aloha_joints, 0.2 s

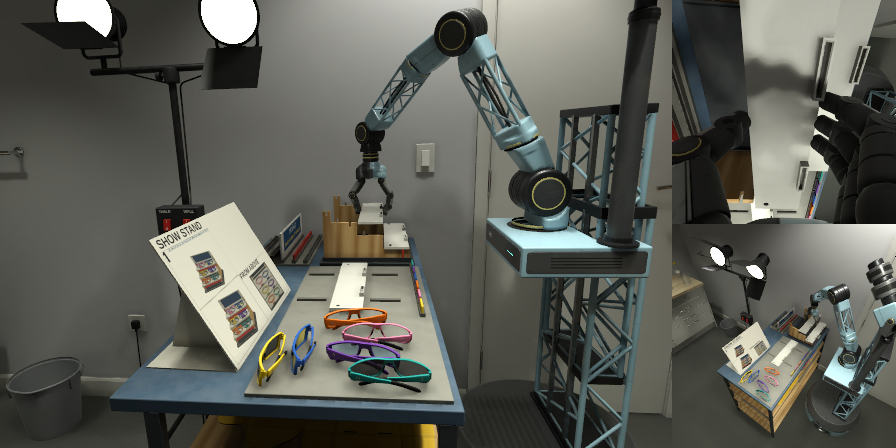R joints -2 24 -40 114 19 50 132, 547 -292 163, -2 0 -100, -100 1 2, 77, tips 0 -52 176, 30 48 178, 0 48 178, -30 47 178. Torso joints 442. Base. Camera 527 1260 452, 10 -97 -22, -100 -9 -3
[-0.039, 0.412, -0.704, 1.983, 0.335, 0.881, 2.303, 0.50, 0.000, -0.052, 0.176, 0.030, 0.048, 0.178, 0.000, 0.048, 0.178, -0.030, 0.047, 0.178, 0.442, 0.000, 0.000, 0.000]

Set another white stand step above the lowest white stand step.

[-0.024, 0.439, -0.687, 2.000, 0.361, 0.843, 2.276, 0.41, 0.000, -0.021, 0.169, 0.030, 0.031, 0.176, 0.000, 0.031, 0.176, -0.030, 0.031, 0.176, 0.443, 0.000, 0.000, 0.000]
